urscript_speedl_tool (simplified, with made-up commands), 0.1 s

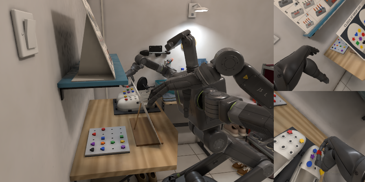R -74 385 1352, -1 100 1, -97 -1 -22, 5, tips 18 32 106, 19 60 108, 6 44 67, -10 41 60, -22 41 54. L 102 235 583, -27 96 8, 91 28 -31, 96, tips 15 12 123, 21 -106 124, 4 -106 125, -13 -107 122, -28 -104 102. Base. Camera 514, 0 29 96, 100 1 0

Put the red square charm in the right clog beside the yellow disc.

right: speedl(in_tool([-0.070, -0.029, 0.025, -0.04, 0.04, 0.17]), a=5)
right: rq_move(251)
right: set_thumb([0.000, 0.000, 0.000])
right: set_index([0.000, 0.000, 0.000])
right: set_middle([0.000, 0.000, 0.000])
right: set_ring([0.000, 0.000, 0.000])
right: set_little([0.000, 0.000, 0.000])
left: speedl(in_tool([0.000, 0.000, 0.000, 0.00, 0.00, 0.00]), a=5)
left: rq_move(0)
left: set_thumb([0.000, 0.000, 0.000])
left: set_index([0.000, 0.000, 0.000])
left: set_middle([0.000, 0.000, 0.000])
left: set_ring([0.000, 0.000, 0.000])
left: set_little([0.000, 0.000, 0.000])
set_base([0.000, 0.000, 0.00])
